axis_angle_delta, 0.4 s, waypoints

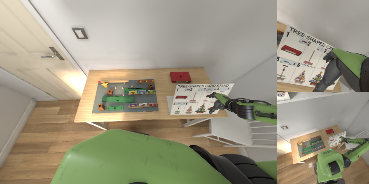R 438 -409 243, 0 2 -100, 100 -6 0, 96, tips 15 -12 123, 21 106 124, 4 106 125, -13 107 122. Base. Head 11 61. Camera 116 13 819, 48 10 -87, 20 -98 0

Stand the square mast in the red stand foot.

position: -10.0 7.4 -0.9; rotation: 0.35 -0.05 -0.93 26.2
